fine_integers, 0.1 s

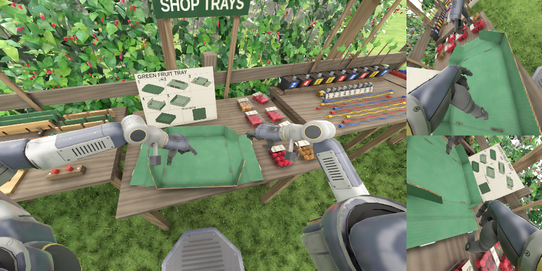R 465 -289 93, 24 -2 -97, 64 76 14, 29, tips 16 16 107, 16 77 108, 6 44 75, -10 40 66, -22 39 60. L 422 48 92, 0 0 -100, -32 95 0, 72, tips 15 12 123, 15 -106 123, 6 -44 74, -10 -40 66, -21 -39 60. Base. Head -6 49. Camera 111 -8 581, 66 -7 -75, -10 -100 0
46517,-28864,9348,10210,27239,957,2909,1585,1631,10679,1595,7728,10765,607,4353,7467,-987,4018,6643,-2159,3920,5951,42185,4799,9157,5122,-30985,-35,7191,1519,1209,12285,1548,-10597,12330,627,-4368,7415,-994,-4015,6646,-2124,-3904,5997,0,0,0,-994,8487

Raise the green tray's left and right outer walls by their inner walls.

46532,-28857,9342,10209,27238,954,2913,1575,1628,10670,1567,7740,10766,607,4356,7522,-990,4024,6699,-2144,3920,6008,42202,4933,9831,5122,-30983,-34,6844,1512,673,12367,1544,-9937,12433,617,-4336,7412,-997,-3976,6670,-2063,-3893,6014,7,1,0,-1005,8480
